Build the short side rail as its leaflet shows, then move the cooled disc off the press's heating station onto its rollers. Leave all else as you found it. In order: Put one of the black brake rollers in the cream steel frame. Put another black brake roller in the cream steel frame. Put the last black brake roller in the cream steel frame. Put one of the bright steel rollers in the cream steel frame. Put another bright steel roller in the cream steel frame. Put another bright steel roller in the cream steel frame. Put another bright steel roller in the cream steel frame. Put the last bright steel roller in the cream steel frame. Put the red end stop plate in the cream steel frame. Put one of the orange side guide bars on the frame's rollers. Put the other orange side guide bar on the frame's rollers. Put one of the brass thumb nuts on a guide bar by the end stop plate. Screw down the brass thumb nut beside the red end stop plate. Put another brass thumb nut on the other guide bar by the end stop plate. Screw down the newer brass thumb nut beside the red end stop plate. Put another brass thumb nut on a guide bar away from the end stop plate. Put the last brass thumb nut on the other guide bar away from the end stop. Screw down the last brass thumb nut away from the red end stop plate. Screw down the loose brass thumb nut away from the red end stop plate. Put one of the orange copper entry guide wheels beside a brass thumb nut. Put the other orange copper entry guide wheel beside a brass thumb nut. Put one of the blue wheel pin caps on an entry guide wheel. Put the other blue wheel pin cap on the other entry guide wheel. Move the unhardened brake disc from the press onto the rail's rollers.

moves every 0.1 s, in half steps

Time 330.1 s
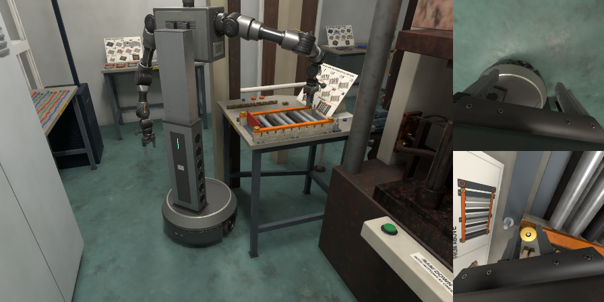C529 R625654671500600500426500433029e595556626 L354750708500600500528500596110e355621730

R497498500500622500500
R497498500500624500500
R497498500500622500500
R497498500500622500500
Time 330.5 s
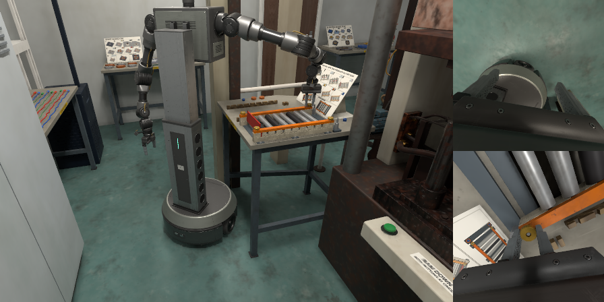C529 R625654671500600500401500515029e595559625 L354750708500600500528500596110e355621730

R497498500500624500500
R497498500500622500500
R497498500500622500500
R497498500501614499500
